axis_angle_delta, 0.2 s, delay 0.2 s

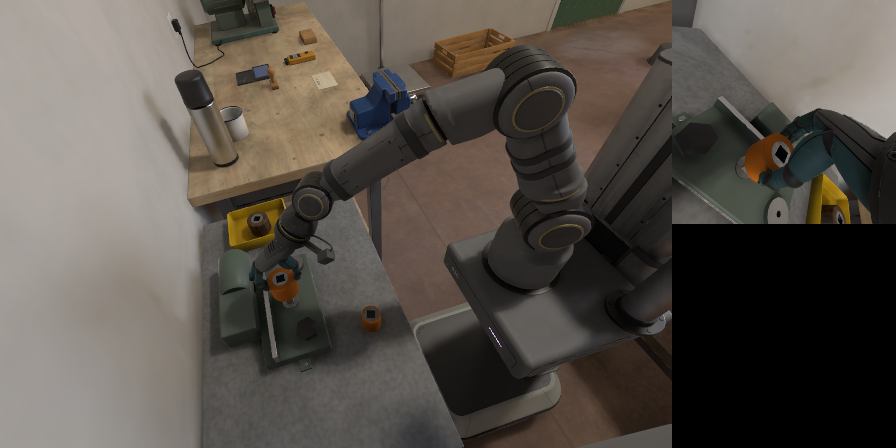R 553 -85 123, 1 0 -100, 100 0 1, 49, tips 13 6 104, 17 68 105, 3 68 105. Base. Camera 474 278 672, -9 -64 -76, -96 27 -11

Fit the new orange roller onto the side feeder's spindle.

position: 0.0 0.1 -1.0; rotation: 0.73 -0.09 -0.68 0.2; gripper: 3.5; thumb: 0.1 2.1 -0.2; index: 0.0 -1.4 -0.2; middle: 0.0 -0.8 -0.2
base: 0.0 0.0 0.0
